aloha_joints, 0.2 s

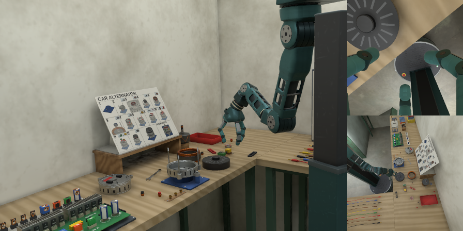R joints 9 13 106 30 -91 137, 484 -7 135, -1 1 -100, -74 -67 0, 70, tips 0 -50 152, 35 20 153, -35 20 153. Torso joints 810. Base. Camera -804 917 552, 89 -42 -18, -44 -90 -6
[0.157, 0.230, 1.844, 0.529, -1.594, 2.398, 0.48, 0.000, -0.050, 0.152, 0.035, 0.020, 0.153, -0.035, 0.020, 0.153, 0.810, 0.000, 0.000, 0.000]

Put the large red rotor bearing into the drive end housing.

[0.276, 0.218, 1.809, 0.474, -1.500, 2.454, 0.40, 0.000, -0.038, 0.152, 0.032, 0.018, 0.153, -0.031, 0.018, 0.153, 0.810, 0.000, 0.000, 0.000]
